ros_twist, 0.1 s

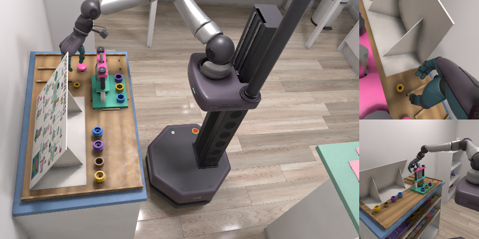R 628 -104 146, 0 -1 -100, 76 65 0, 44, tips 15 17 125, 23 76 125, 6 77 126, -10 40 66, -22 39 60. Base. Camera 546 880 1116, -25 -55 -79, -97 19 17

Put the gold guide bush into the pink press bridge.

twist: {linear: {x: 0.008, y: 0.007, z: -0.058}, angular: {x: 0.00, y: 0.01, z: 0.75}}
gripper: {position: 0.044}
thumb: {thumb_x: 0.000, thumb_y: 0.000, thumb_z: 0.000}
index: {index_x: 0.000, index_y: 0.000, index_z: 0.000}
middle: {middle_x: 0.000, middle_y: 0.000, middle_z: 0.000}
ring: {ring_x: 0.000, ring_y: 0.000, ring_z: 0.000}
little: {little_x: 0.000, little_y: 0.000, little_z: 0.000}
cmd_vel: {linear: {x: 0.000, y: 0.000}, angular: {z: 0.00}}
